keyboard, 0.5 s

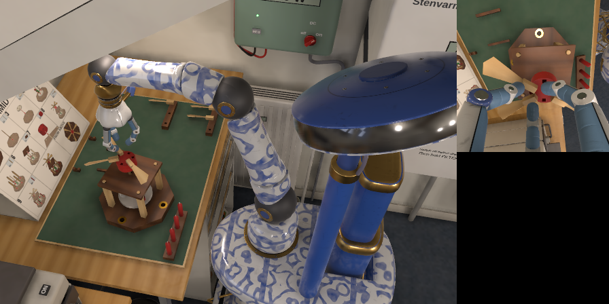R -302 1000 873, -1 100 -4, 60 -2 -80, 28, tips 0 -22 147, 19 11 147, -19 11 147. Base. Camera 2062, 0 77 64, 100 0 0

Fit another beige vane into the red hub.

> d33 f30 w128 i1 e6 z2
